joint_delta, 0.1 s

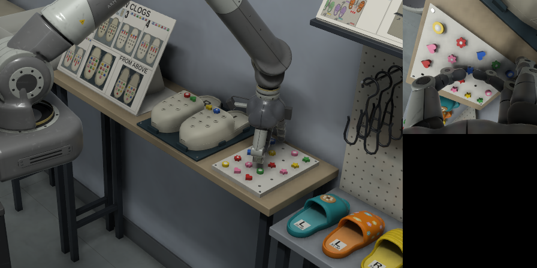R joints 7 48 -5 93 -6 45 -65, 642 -110 17, 0 0 -100, 78 62 1, 12, tips 0 -20 158, 30 105 171, 0 16 160, -30 108 170. Torso joints 773. Camera -350 -1234 941, 50 71 -50, 83 -56 4

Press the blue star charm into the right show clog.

R483480487507502517533488t500502499i500496502m500495498r500496502
